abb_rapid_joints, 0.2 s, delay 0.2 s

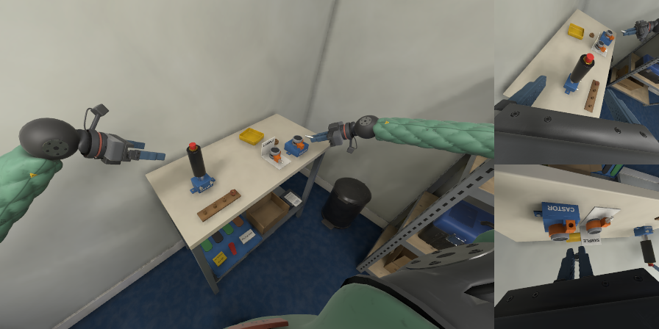R joints 15 91 -35 110 -44 25 112, 690 -535 924, 61 58 -54, -73 68 -8, 9. L joints 40 47 -31 132 -106 70 11, 643 113 1061, 36 -70 -62, -82 -55 14, 110. Torso joints 657. Base. Camera 137 -29 1421, 68 -23 -69, -32 -95 0
T_ROB_R: MoveAbsJ [15.2,91.1,-34.6,109.9,-43.9,25.0,112.3], vmax, fine, tool0;
T_ROB_R: g_MoveTo 9.2;
T_ROB_L: MoveAbsJ [39.7,47.2,-31.4,132.3,-106.3,70.4,11.3], vmax, fine, tool0;
T_ROB_L: g_MoveTo 110.0;
Set_torso [657.4];
Set_base [0.0,0.0,0.0];

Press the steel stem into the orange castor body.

T_ROB_R: MoveAbsJ [16.1,96.7,-43.1,110.6,-10.5,23.0,112.9], vmax, fine, tool0;
T_ROB_R: g_MoveTo 0.3;
